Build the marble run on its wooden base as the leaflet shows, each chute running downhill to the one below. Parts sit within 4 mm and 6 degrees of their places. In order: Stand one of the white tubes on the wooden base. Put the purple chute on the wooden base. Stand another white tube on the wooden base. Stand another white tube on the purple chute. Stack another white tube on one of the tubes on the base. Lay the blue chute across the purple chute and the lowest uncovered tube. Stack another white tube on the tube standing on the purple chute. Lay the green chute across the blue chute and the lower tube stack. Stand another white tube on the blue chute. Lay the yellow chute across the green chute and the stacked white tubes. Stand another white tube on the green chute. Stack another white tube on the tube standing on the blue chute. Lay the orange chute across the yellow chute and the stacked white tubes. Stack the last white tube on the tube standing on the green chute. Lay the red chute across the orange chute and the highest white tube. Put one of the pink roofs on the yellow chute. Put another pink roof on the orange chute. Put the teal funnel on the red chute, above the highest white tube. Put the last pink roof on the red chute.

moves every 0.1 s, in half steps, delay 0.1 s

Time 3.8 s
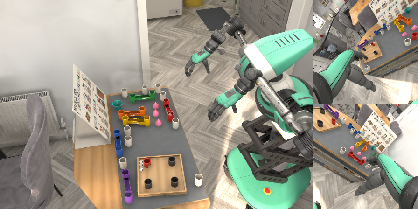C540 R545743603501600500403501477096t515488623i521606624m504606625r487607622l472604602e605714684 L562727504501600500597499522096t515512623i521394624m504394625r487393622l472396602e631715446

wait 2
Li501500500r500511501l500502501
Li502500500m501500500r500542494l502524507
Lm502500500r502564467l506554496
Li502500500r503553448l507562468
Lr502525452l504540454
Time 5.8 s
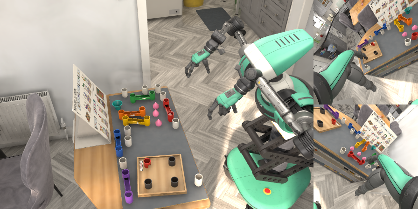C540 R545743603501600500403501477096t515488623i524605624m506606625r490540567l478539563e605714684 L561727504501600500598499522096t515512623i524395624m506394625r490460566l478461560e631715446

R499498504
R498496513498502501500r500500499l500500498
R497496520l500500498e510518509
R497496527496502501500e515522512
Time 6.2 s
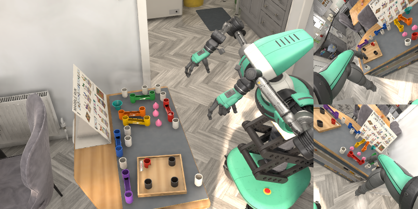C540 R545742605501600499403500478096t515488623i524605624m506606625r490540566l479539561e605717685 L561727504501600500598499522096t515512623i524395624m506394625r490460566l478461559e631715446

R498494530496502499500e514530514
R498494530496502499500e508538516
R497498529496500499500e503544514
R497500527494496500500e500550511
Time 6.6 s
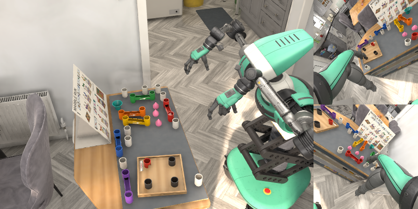C540 R544742610501600496402500479096t515488623i524605624m506606625r490540566l478539560e607724688 L561727504501600500598499522096t515512623i524395624m506394625r490460566l478461559e631715446

R499502520493494498500e494550508
R500502511495490498500e485550505
R502504499497486499500e475546501
R501504491500482500500e473542497
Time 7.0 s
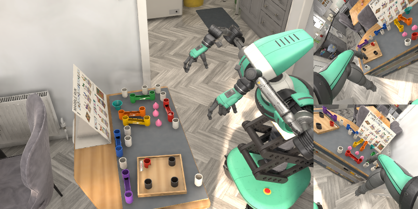C540 R544742613502600492404500473096t515488623i524605624m506606625r490540566l478539560e604735689 L561727504501600500598499522096t515512623i524395624m506394625r490460566l478461559e631715446

R501504485500480500500e463536492
R503502480503480501500e459530487
R503500473505480502500e457524486
R503498471507480502500e458512483 L500498500
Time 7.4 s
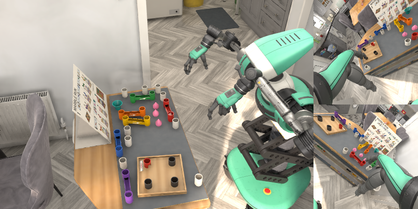C540 R545743610502600493408499460096t515488623i524605624m506606625r490540566l478539560e597742687 L562727504501600500597499522096t515512623i524395624m506394625r490460566l478461559e631715446

R503496473507480502500e462508484
R505494477506482504500e469504484
R504496482506486504500e473502484
R503498484505490502500e481498490
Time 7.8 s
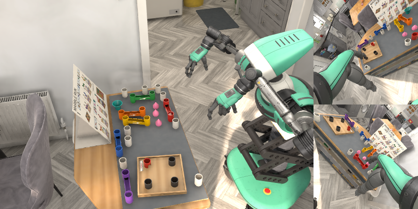C540 R545742605501600498415499448096t515488623i524605624m506606625r490540566l478539560e590743683 L561727504501600500598499522096t515512623i524395624m506394625r490460566l478461559e631715446

R503498490
hold
R502498499500500500500
hold
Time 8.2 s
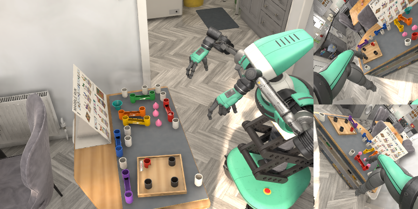C540 R545742603500600500416500445096t515488623i524605624m506606625r490540566l478539560e588742683 L561727504501600500598499522096t515512623i524395624m506394625r490460566l478461559e631715446

hold
hold
R503492501 L503490501
R503478501501500502500e501486497 L504476501e487498500
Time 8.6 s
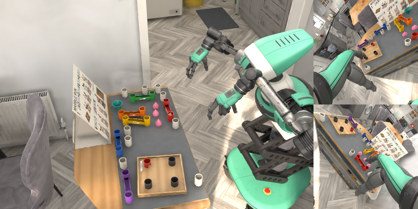C540 R546741603500600500416500445096t515488623i524605624m506606625r490540566l478539560e588742682 L562727504501600500597499522096t515512623i524395624m506394625r490460566l478461559e631714446

R504460501e505470496 L506460500499500503500e484490502
R504446501e512452498 L506448500e491474503
R504444501500500500500e509448497 L507444502e494464508
R502438499e499452490 L503438501e490464512
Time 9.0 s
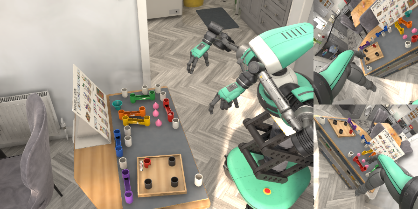C540 R546731603499600500416499445096t515488623i524605624m506606625r490540566l478539560e589734681 L563716504499600500598501522096t515512623i524395624m506394625r490460566l478461559e628710447

R498446501e499458490 L498446501e493466511
R497452499e504460494 L497454499e499466509
R500458500e512456498 L500458500e503464508
R502454499e512454498 L500454500e503462508
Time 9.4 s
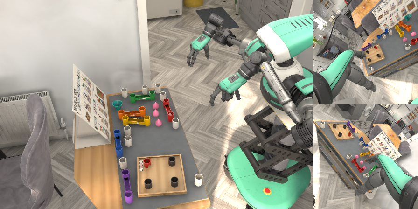C540 R546721603499600500416499445096t515488623i524605624m506606625r490540566l478539560e589725680 L562706504500600500598500522096t515512623i524395624m506394625r490460566l478461559e627702449

R500454500e512454498 L500454500e503464508
R498454501e509454495 L498456501e501464508
R497456499e509456495 L497458499e501468508
R497458499e507458495 L497460499e497470510
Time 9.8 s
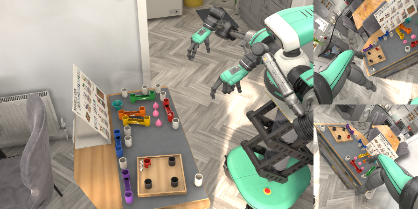C540 R546711603499600500416499445096t515488623i524605624m506606625r490540566l478539560e591716679 L562697504500600500598501522096t515512623i524395624m506394625r490460566l478461559e628695451

R497464499e506464494 L497464499502500499500e495478510
R498476501e512468498 L497476499e497484510
R497490499502500499500 L496490499499500498500e496498506
Le493506505
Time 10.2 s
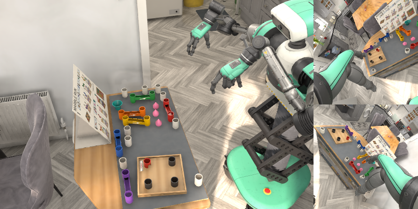C540 R545706603499600500416499445096t515488623i524605624m506606625r490540566l478539560e593709678 L562691504500600500598500522096t515512623i524395624m506394625r490460566l478461559e627692453

hold
hold
hold
hold
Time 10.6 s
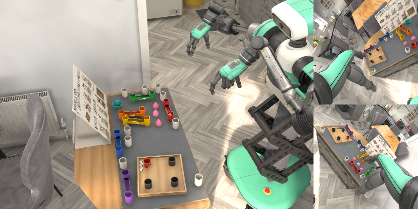C540 R545706603500600501416500445096t515488623i524605624m506606625r490540566l478539560e593710678 L561692504501600500598499522096t515512623i524395624m506394625r490460566l478461559e626693453

B502501500
B506504499
B512508499
R497500497499500498500 B518512498
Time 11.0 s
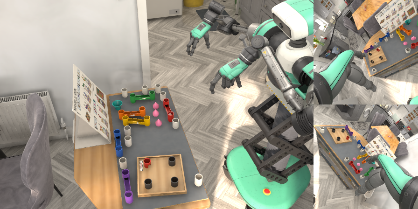C540 R544706602499600500416500445096t515488623i524605624m506606625r490540566l478539560e591710676 L560691503500600499598500522096t515512623i524395624m506394625r490460566l478461559e624693451

R496500495 B524515498
B528518497
B532520497
B536522497
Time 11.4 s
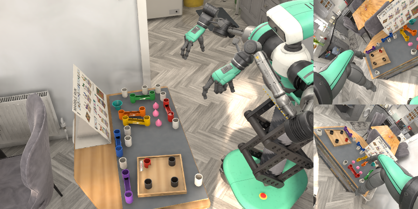C540 R535706593500600500416500446096t515488623i524605624m506606625r490540566l478539560e583710667 L550692494500600500598500521096t515512623i524395624m506394625r490460566l478461559e614693442

B539524497
B542526496
B543527496
B544528496
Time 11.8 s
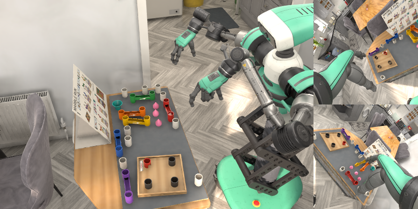C540 R521706581500600500415500447096t515488623i524605624m506606625r490540566l478539560e570710655 L535692481500600500598500520096t515512623i524395624m506394625r490460566l478461559e599693429

B543527496
B542526496
B539525497
B537524497
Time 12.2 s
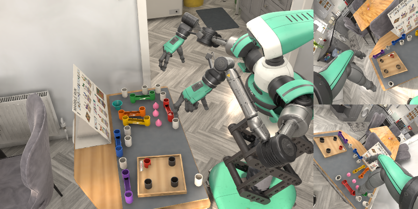C540 R507706568500600500415500448096t515488623i524605624m506606625r490540566l478539560e556710641 L520692468501600500598499519096t515512623i524395624m506394625r490460566l478461559e583693415

B534521497
B530519497
B525516498
B520513498
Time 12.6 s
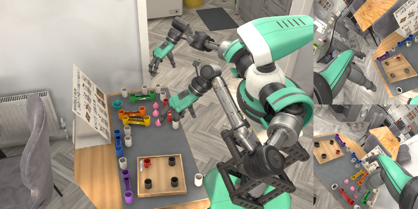C540 R496706558501600500414501448096t515488623i524605624m506606625r490540566l478539560e547710631 L509692459501600500598499518096t515512623i524395624m506394625r490460566l478461559e572693405

L505498502 B514508499
B508505499
hold
hold
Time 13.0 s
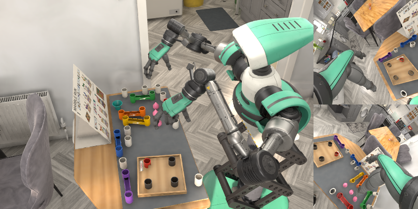C540 R493706555501600500414501449096t515488623i524605624m506606625r490540566l478539560e543710628 L505692456501600500598499518096t515512623i524395624m506394625r490460566l478461559e568693402

hold
hold
hold
hold
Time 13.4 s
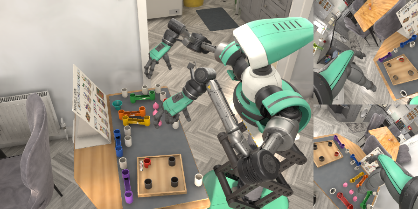C540 R493706555500600500414500449096t515488623i524605624m506606625r490540566l478539560e543710628 L505692456501600500598500518096t515512623i524395624m506394625r490460566l478461559e568693402

hold
hold
R501506510t500504501i500493501m500496500 L494508502t500496501i500507501m500504500
R499516522t500510501i500487501m500490500 L485522501t500490501i500513501m500510500e507500495
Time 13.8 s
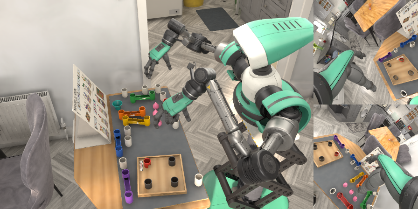C540 R493707556500600500414500448096t515488623i524604625m506606625r490540566l478539560e544710629 L505692456500600500598500518096t515512623i524396625m506394625r490460566l478461559e568693402

R498532543t500511501i500486501m500488500 L471546502t500489501i500514501m500512500e509500495
R496544561t500512500i500488500m500488500 L459562504t500488500i500512500m500512500
R498554571t500512500i500489500m500488500 L453574506t500488500i500511500m500512500
R498552571t500513500i500489500m500488500e633384550 L451574507t500487500i500511500m500512500
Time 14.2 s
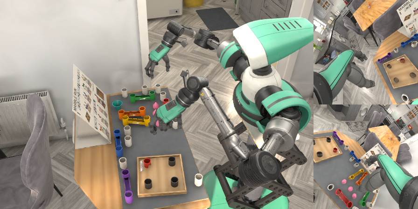C540 R493715567501600500414501449071t515503624i524587626m506591625r490540566l478539560e561704639 L497704457501600500598499518071t515497624i524413626m506409625r490460566l478461559e568696402

R498556573t500513500i500490500m500488500e626368527 L450578503t500486500i500511500m500512500
R497560582t500505500i500495500m500495500 L446586502t500488500i500510500m500512500
R496566591t500503500i500497500m500495500 L442594504t500491500i500505500m500506500
R495568593t500499500m500499500 L439596507t500498500i500503500m500505500
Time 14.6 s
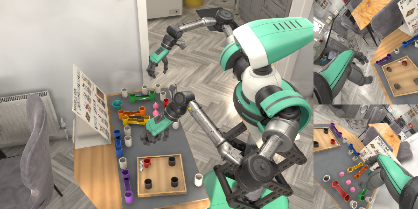C540 R492728582501600500415501448051t515513624i524578626m506581625r490540566l478539560e582682642 L487721458501600500598499518043t515482624i524425626m506423625r490460566l478461559e566702404

R495570593t500506499i500496499m500496499r500500499l501500499 L439596507t500498500m500503500
R496570591501500502500t500501500i500499500m500498500r500501500 L439596507i500503500r500500499
R496570591t500505500i500498500m500497500 L441596506t500490499i499507499m500506499r500500497l501499498
R496568589t500500501i500502500m500500501r500500501 L443596506t500498500i500501500m500501500r501500500l501500500
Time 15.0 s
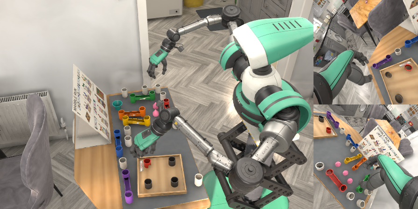C540 R491742601500600499414500448046t515516624i524576625m506577625r490540566l479539559e589679642 L474741459501600500598499518037t515479624i524428625m506427625r490460565l478461559e561710408

R497570588 L443596506i500498500r500500501
R497572586 L440596504t500504500
R497574586 L443596506501498502500
R497574586 L446596504t500501500
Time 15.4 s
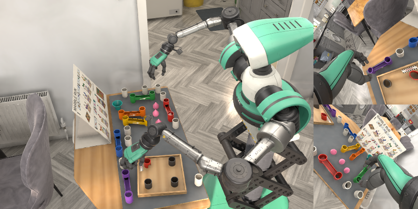C540 R490757618500600499415500448046t515516625i524577625m506578626r490540566l479539559e589683643 L462760460501600500598499519037t515479624i524427625m506427625r490460566l479461559e556718416

R498572584 L453588504
R499572579 L463576503e482522532
R498568571502500499500 L475556502
R499562558 L487538500
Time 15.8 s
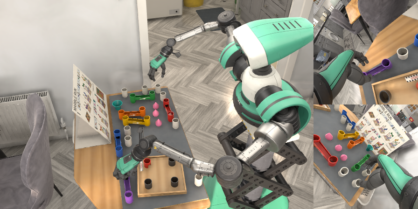C540 R489772635500600499415500448046t515516625i524577625m506578626r490540566l479539559e584690644 L454776461501600501598499519038t515480624i524427626m506427625r490460566l479461559e552723422

R499548539 L496520501
R501534521 L500508500
R500518506
R501508502
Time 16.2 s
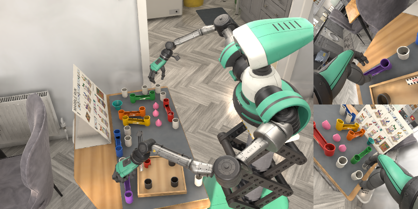C540 R489779640500600499415500448046t515516625i524577625m506578626r490540566l479539559e581693644 L453779461500600501598500519038t515480624i524427626m506427625r490460566l479461559e552724423

hold
hold
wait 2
R499514496
R497530492
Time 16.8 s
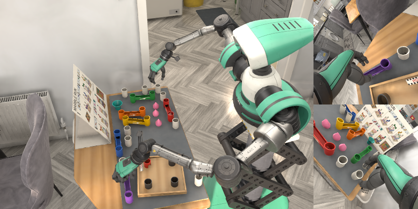C540 R488780640500600499415500448046t515516625i524577625m506578626r490540566l479539559e581694644 L453779461500600501598500519038t515480624i524427626m506427625r490460566l479461559e552724423

R497546491
R498548494498500501500t500504499i500498500m500496499
R499540498t500506499i500496500m500494499
R500528500500500500500t500506500
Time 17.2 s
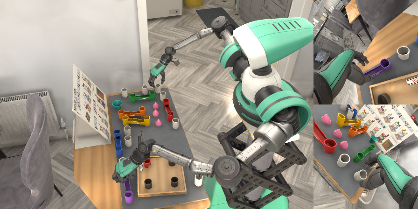C540 R488789639500600498415499448043t515518624i524576625m506576625r490540566l479539559e577697644 L453779461500600501598500519038t515480624i524427626m506427625r490460566l479461559e552724423

R502514499i500496500m500495500
R502506499t500503500i500496500m500496500
Rt500504500i500496500m500496500
Rt500505500i500496500m500496500
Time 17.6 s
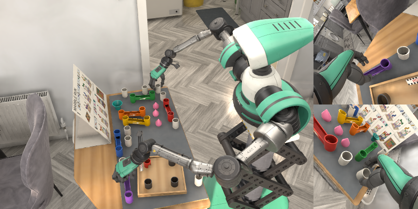C540 R488792639500600499415500448033t515523624i524571625m506570625r490540566l479539559e576698644 L453779461500600501598500519038t515480624i524427626m506427625r490460566l479461559e552724423

Rt500499500i500496500m500501500
Ri500496500
Ri500496501
Rt500507499i500499500m500498500
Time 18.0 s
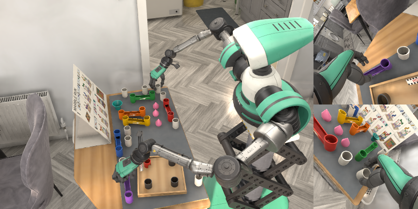C540 R488792639500600499415500448032t515522625i524567625m506570625r490540566l479539559e576698644 L453779461500600501598500519038t515480624i524427626m506427625r490460566l479461559e552724423

Rt501513498i499497499m500494499r500500497l500500498
Rt501515497i499496498m500494498
R500498500t501514497i499493498m500493498r500500497l501500497
R500486500t501516496i499492498m500492497r500500497
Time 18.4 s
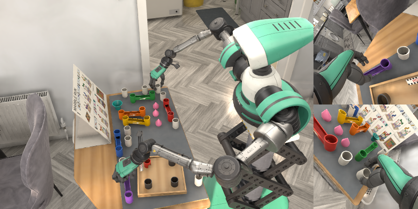C540 R488792639500600499415500448028t515525624i523567625m506569625r490540564l479539558e576698644 L453779461500600501598500519038t515480624i524427626m506427625r490460566l479461559e552724423

R501470497t501517495i499491497m500491497r500500497l501501497
R502446487t501518495i499490497m500490497r500500497
R504428469r500500497l500500498
R506422445i499491498r500501497l500500498
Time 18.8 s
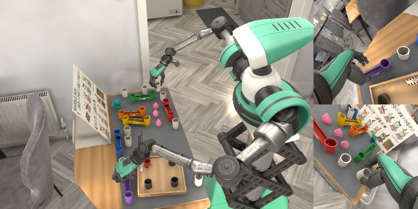C540 R488784637500600499415500448027t515526624i524567625m506568625r490540560l479540554e581694644 L453779461500600501598500519038t515480624i524427626m506427625r490460566l479461559e552724423

R510428420t501519495l500500498
R510440403t502522493i498489497m500489496r500501498l500501498
R509452395498500501500t502524492i498488496m499488495r500501498
R512464390t502525492m499487495l500501499
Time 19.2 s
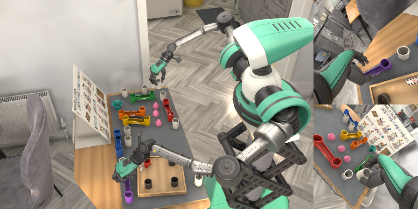C540 R490771621500600500415500448027t515526624i524567625m506568625r490541558l479540552e586686643 L453779461500600501598500519038t515480624i524427626m506427625r490460566l479461559e552724423

R511470388r500501499l500501499
R512476385t502525492r499501499
R512480385
R514486385
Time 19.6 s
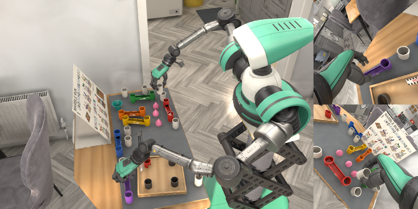C540 R493765598500600499414500448027t515526624i523566625m506568625r490542556l478541551e583683642 L453779461500600501598500519038t515480624i524427626m506427625r490460566l479461559e552724423

R512488385
R512490385
R511494383
R511496383t502522493i499490497m500489496r500501499
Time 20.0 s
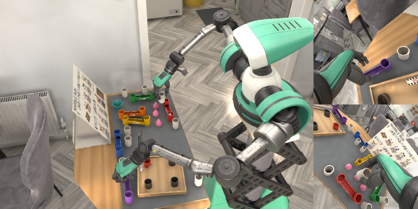C540 R496763575500600499414500448027t515526624i523566625m506568625r490542556l478541551e575691643 L453779461500600501598500519038t515480624i524427626m506427625r490460566l479461559e552724423

R512498385t502524492i499489497m500488496
R514498385500498500500t502525492i499488497
R514500385t501522493i499490497m500489496e416606456
R513502383t501519495i499491498m500490497e413602440
